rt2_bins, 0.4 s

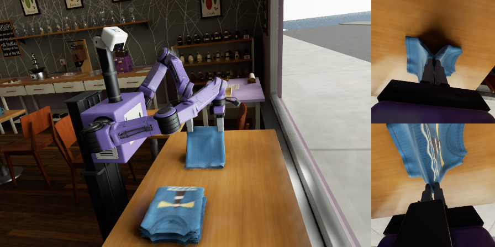R 524 107 962, 0 0 -100, 0 100 0, 11. L 371 107 963, 1 0 -100, -1 100 0, 7. Base. Camera 643 -1049 1444, -23 91 -35, 97 20 -11

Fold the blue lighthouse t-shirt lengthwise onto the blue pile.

0 128 128 132 128 128 128 240 128 128 132 128 128 128 240 128 128 128
